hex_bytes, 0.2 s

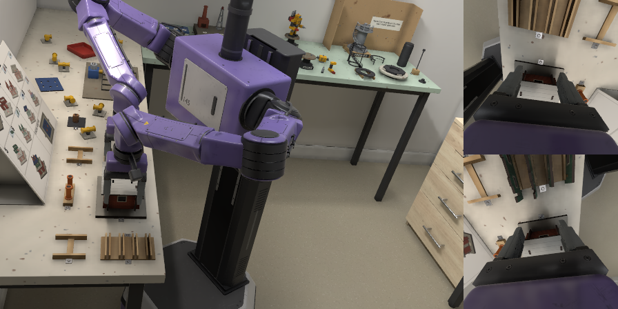R -158 791 1154, -1 100 2, 98 1 19, 70. L -124 791 987, -1 100 -1, -98 -1 -19, 70. Base. Camera 863, 10 53 84, 98 -19 0

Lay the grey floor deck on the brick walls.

8588017E38008008004168517FE7E2800800800425800800800
